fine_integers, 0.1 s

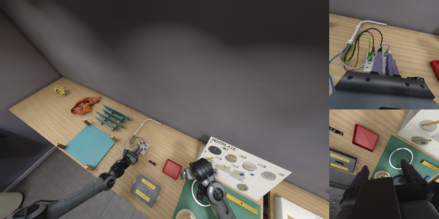R 274 -167 212, 0 0 -100, 0 -100 0, 94. L 507 141 60, 67 -58 -45, -64 -76 3, 15. Base. Camera 232 -10 918, 58 -8 -81, -14 -99 0
27413,-16706,21181,-31408,-5,-10,9400,50691,14055,6048,22582,-8050,13673,1468,0,0,0

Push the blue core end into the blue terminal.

27401,-16706,21175,-31416,-6,-6,9400,49342,16725,7006,23922,-8284,11982,1968,-6,-6,1
